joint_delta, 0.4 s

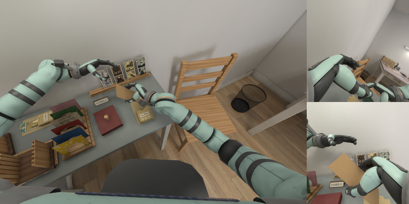R joints 33 12 -46 100 32 -41 78, 442 141 127, -4 84 -53, 96 17 20, 47, tips 13 8 105, 18 70 106, 4 65 105. L joints 30 60 -25 93 150 -56 20, 487 201 222, -28 -92 -27, -96 29 0, 67, tips 12 1 105, 18 -78 106, 4 -79 105. Torso joints 287. Base. Head 2 52. Camera 109 5 583, 55 2 -84, 4 -100 0

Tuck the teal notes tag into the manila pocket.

R439499526502479652478485t500503500i500498500m500500500 Lt500500500i500500500m500500500 B500500500 E500499
